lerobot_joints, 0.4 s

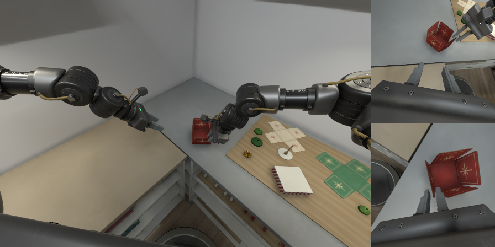R joints 95 17 -108 102 -54 -10 -107, 548 -45 892, 23 29 -93, 96 11 27, 15. L joints 107 52 -113 128 -39 -11 -72, 506 182 999, 38 -52 -77, -80 -60 0, 46. Torso joints 723. Base. Camera 130 11 1419, 68 10 -73, 14 -99 0
{"right_j1.pos": 94.5, "right_j2.pos": 17.4, "right_j3.pos": -108.2, "right_j4.pos": 101.5, "right_j5.pos": -54.3, "right_j6.pos": -10.3, "right_j7.pos": -106.7, "right_grip.pos": 14, "left_j1.pos": 107.4, "left_j2.pos": 52.2, "left_j3.pos": -113.0, "left_j4.pos": 128.4, "left_j5.pos": -38.7, "left_j6.pos": -11.2, "left_j7.pos": -71.6, "left_grip.pos": 42, "t1.pos": 723.4, "forward.pos": 0.0, "left.pos": 0.0, "turn_left.pos": 0.0}

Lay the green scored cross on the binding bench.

{"right_j1.pos": 99.2, "right_j2.pos": 21.8, "right_j3.pos": -105.4, "right_j4.pos": 108.6, "right_j5.pos": -58.9, "right_j6.pos": -9.1, "right_j7.pos": -96.2, "right_grip.pos": 19, "left_j1.pos": 107.4, "left_j2.pos": 52.1, "left_j3.pos": -113.0, "left_j4.pos": 128.5, "left_j5.pos": -38.8, "left_j6.pos": -11.4, "left_j7.pos": -71.4, "left_grip.pos": 42, "t1.pos": 723.4, "forward.pos": 0.1, "left.pos": 0.0, "turn_left.pos": 0.0}
